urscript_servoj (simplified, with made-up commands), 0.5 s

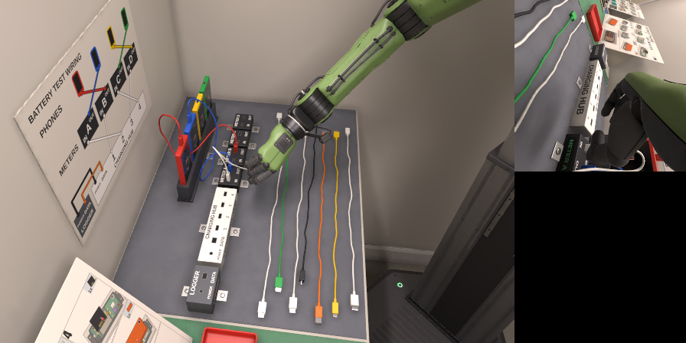R joints -28 43 84 3 -6, 375 -467 73, 47 -48 -74, 80 58 14, 14, tips 17 26 106, 17 67 108, 6 43 75, -10 40 66. Torso joints 894. Base. Camera 794 96 824, -42 -54 -73, -79 61 0
servoj([-0.4909, 0.7538, 1.4643, 0.0511, -0.1022])
rq_move(219)
set_thumb([0.017, 0.026, 0.106])
set_index([0.017, 0.067, 0.108])
set_middle([0.006, 0.043, 0.075])
set_ring([-0.010, 0.040, 0.066])
set_torso([0.894])
set_base([0.000, 0.000, 0.0000])

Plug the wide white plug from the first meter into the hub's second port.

servoj([-0.4765, 0.7490, 1.6379, -0.3175, 0.4113])
set_thumb([0.017, 0.027, 0.106])
set_base([0.000, 0.000, -0.0002])
